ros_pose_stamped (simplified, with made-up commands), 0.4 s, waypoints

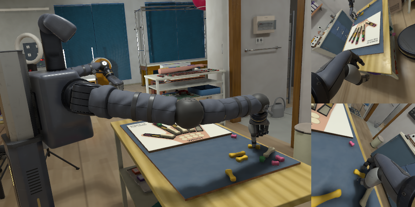R 656 -474 37, 0 0 -100, 87 49 0, 17, tips 15 24 124, 16 70 125, 6 44 74, -10 40 66, -21 39 59. L 520 410 162, 0 0 -100, -24 97 0, 20, tips 15 -23 125, 15 -71 126, 7 -44 74, -10 -41 66, -21 -39 60. Base. Camera -248 -1002 463, 59 77 -23, 78 -62 -8
right_pose: {position: {x: 0.6564, y: -0.4737, z: 0.0371}, orientation: {x: 0.506, y: 0.862, z: 0.001, w: 0.002}}
right_gripper: {position: 0.0175}
right_thumb: {thumb_x: 0.0154, thumb_y: 0.0244, thumb_z: 0.1243}
right_index: {index_x: 0.0155, index_y: 0.0702, index_z: 0.1253}
right_middle: {middle_x: 0.0061, middle_y: 0.0435, middle_z: 0.0738}
right_ring: {ring_x: -0.0100, ring_y: 0.0400, ring_z: 0.0656}
right_little: {little_x: -0.0214, little_y: 0.0388, little_z: 0.0595}
left_pose: {position: {x: 0.5198, y: 0.4102, z: 0.1622}, orientation: {x: -0.123, y: 0.992, z: 0.001, w: 0.001}}
left_gripper: {position: 0.0198}
left_thumb: {thumb_x: 0.0147, thumb_y: -0.0225, thumb_z: 0.1245}
left_index: {index_x: 0.0151, index_y: -0.0710, index_z: 0.1260}
left_middle: {middle_x: 0.0067, middle_y: -0.0436, middle_z: 0.0735}
left_ring: {ring_x: -0.0099, ring_y: -0.0405, ring_z: 0.0660}
left_little: {little_x: -0.0211, little_y: -0.0388, little_z: 0.0598}
base: {forward: 0.0000, left: 0.0000, turn_left: 0.000}

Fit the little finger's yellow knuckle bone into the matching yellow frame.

right_pose: {position: {x: 0.6562, y: -0.4741, z: 0.0257}, orientation: {x: 0.507, y: 0.862, z: 0.001, w: 0.002}}
right_gripper: {position: 0.0082}
right_thumb: {thumb_x: 0.0154, thumb_y: 0.0302, thumb_z: 0.1243}
right_index: {index_x: 0.0156, index_y: 0.0638, index_z: 0.1254}
right_middle: {middle_x: 0.0062, middle_y: 0.0440, middle_z: 0.0738}
right_ring: {ring_x: -0.0100, ring_y: 0.0401, ring_z: 0.0658}
right_little: {little_x: -0.0211, little_y: 0.0389, little_z: 0.0591}
left_pose: {position: {x: 0.5194, y: 0.4105, z: 0.1616}, orientation: {x: -0.123, y: 0.992, z: 0.001, w: 0.001}}
left_gripper: {position: 0.0196}
left_thumb: {thumb_x: 0.0149, thumb_y: -0.0222, thumb_z: 0.1245}
left_index: {index_x: 0.0143, index_y: -0.0715, index_z: 0.1258}
left_middle: {middle_x: 0.0066, middle_y: -0.0432, middle_z: 0.0733}
left_ring: {ring_x: -0.0099, ring_y: -0.0412, ring_z: 0.0647}
left_little: {little_x: -0.0209, little_y: -0.0387, little_z: 0.0597}
